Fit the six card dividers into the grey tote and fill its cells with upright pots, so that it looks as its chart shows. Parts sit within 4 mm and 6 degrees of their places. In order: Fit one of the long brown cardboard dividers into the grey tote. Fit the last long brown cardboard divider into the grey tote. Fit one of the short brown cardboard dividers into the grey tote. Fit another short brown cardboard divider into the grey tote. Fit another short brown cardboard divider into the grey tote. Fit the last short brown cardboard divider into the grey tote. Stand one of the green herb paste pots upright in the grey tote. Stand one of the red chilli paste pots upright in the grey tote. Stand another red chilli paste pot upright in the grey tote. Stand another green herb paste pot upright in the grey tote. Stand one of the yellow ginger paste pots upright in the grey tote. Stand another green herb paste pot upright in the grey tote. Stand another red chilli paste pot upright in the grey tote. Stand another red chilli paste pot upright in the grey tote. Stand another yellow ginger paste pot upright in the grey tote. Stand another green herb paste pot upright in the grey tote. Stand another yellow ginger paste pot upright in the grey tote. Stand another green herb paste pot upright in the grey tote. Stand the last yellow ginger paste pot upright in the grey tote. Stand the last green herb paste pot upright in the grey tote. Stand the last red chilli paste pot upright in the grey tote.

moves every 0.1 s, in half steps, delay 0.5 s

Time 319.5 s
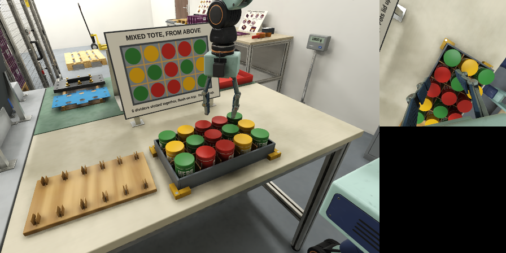C532 R522578404501600500594499465082e567452352

R604480504
R605488504
R606494502
R608500502
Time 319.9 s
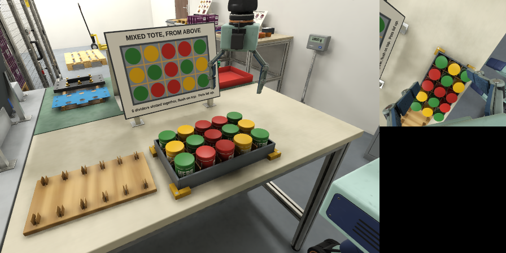C532 R535561404500600500594500465136e578444342

R604504504
R593506503
R577506502
R545504501
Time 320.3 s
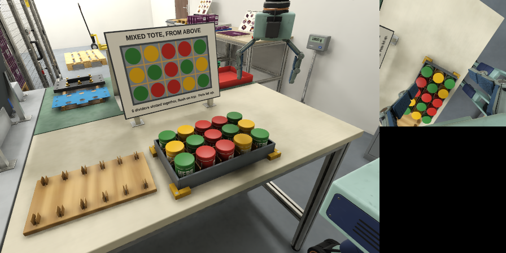C532 R558556405500600500594500465138e586440335

R516502499
hold
hold
R500500500
